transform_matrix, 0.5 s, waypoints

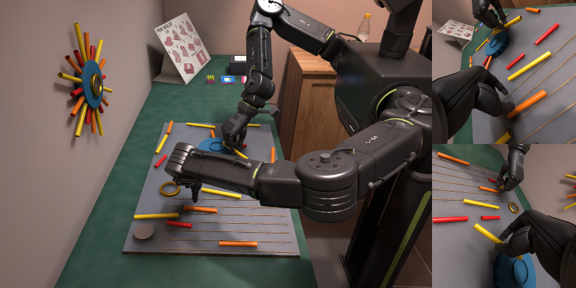R 439 -1 87, -3 -2 -100, 82 58 -3, 0, tips 13 30 105, 14 47 106, 6 37 55, -8 35 50, -18 34 45. L 547 172 56, 3 1 -100, 4 100 1, 9, tips 13 -24 105, 13 -55 106, 6 -36 62, -8 -34 55, -18 -33 50. Base. Camera 480 808 635, 2 -84 -55, -100 -2 0
right matrix: -0.576 0.817 -0.025 0.439 0.817 0.576 -0.019 -0.001 -0.001 -0.031 -1.000 0.087; gripper: 0.000; thumb: 0.013 0.030 0.105; index: 0.014 0.047 0.106; middle: 0.006 0.037 0.055; ring: -0.008 0.035 0.050; little: -0.018 0.034 0.045
left matrix: -0.999 0.042 0.033 0.547 0.043 0.999 0.005 0.172 -0.033 0.007 -0.999 0.056; gripper: 0.009; thumb: 0.013 -0.024 0.105; index: 0.013 -0.055 0.106; middle: 0.006 -0.036 0.062; ring: -0.008 -0.034 0.055; little: -0.018 -0.033 0.050
base: 0.000 0.000 0.000

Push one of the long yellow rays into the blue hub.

right matrix: -0.926 0.378 -0.004 0.556 0.379 0.926 -0.009 -0.054 0.001 -0.010 -1.000 0.081; thumb: 0.014 0.037 0.103; index: 0.015 0.039 0.103; ring: -0.008 0.035 0.049
left matrix: -0.994 0.105 0.005 0.544 0.105 0.994 0.002 0.187 -0.005 0.002 -1.000 0.044; index: 0.013 -0.054 0.106; middle: 0.005 -0.037 0.062
